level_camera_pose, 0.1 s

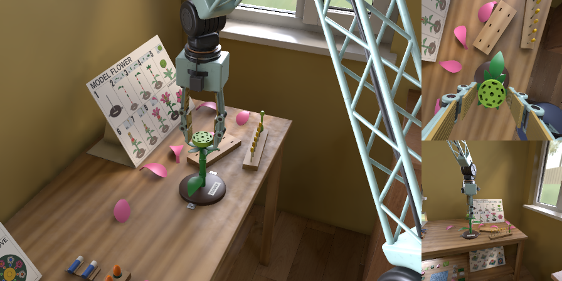R -14 746 1111, 0 100 0, 96 0 -28, 68. Base. Camera 943, 1 57 82, 100 -1 0
R497687528500600500596500472068 B500500500

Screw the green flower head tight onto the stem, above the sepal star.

R497686528500600500600500508068
